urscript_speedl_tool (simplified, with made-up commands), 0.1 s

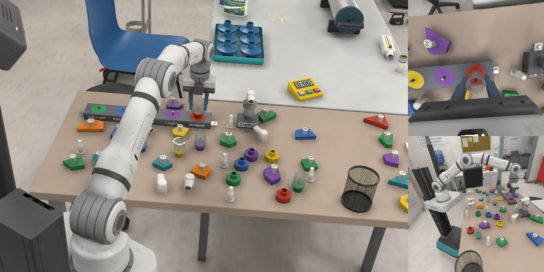R 35 1038 1636, 0 100 2, 100 0 -6, 40. Base. Camera 1109, 3 58 81, 100 -5 0

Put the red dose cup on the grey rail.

speedl(in_tool([0.001, 0.000, -0.010, 0.00, 0.00, 0.00]), a=5)
rq_move(128)
set_base([0.000, 0.000, 0.00])
